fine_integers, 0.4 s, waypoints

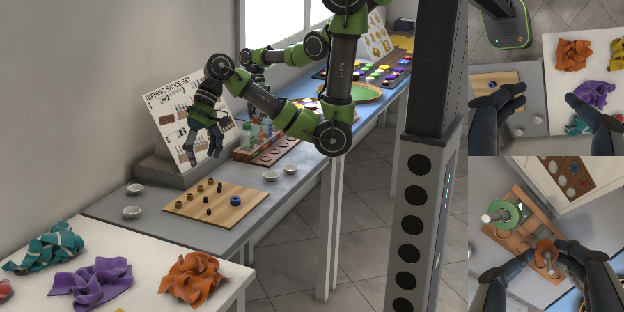R 618 -341 142, 9 -7 -99, 79 -61 11, 27, tips 0 -23 145, 12 21 146, -12 20 146. L 388 398 313, 0 0 -100, 17 99 0, 59, tips 0 38 145, 12 -38 146, -12 -38 146. Base. Camera -435 1652 968, 46 -79 -40, -87 -50 -1
61819,-34075,14183,27236,13396,702,2700,0,-2337,14503,1151,2099,14648,-1152,2045,14641,38812,39838,31260,-2648,-31278,-34,5894,0,3836,14545,1152,-3768,14647,-1151,-3768,14647,0,0,0

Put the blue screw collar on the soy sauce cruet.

61839,-34051,14175,30279,-2327,-86,1251,0,-1291,14220,1151,1220,14369,-1151,1252,14430,38804,39839,31262,-2648,-31284,-30,5933,0,3839,14516,1152,-3804,14656,-1152,-3804,14656,0,0,0
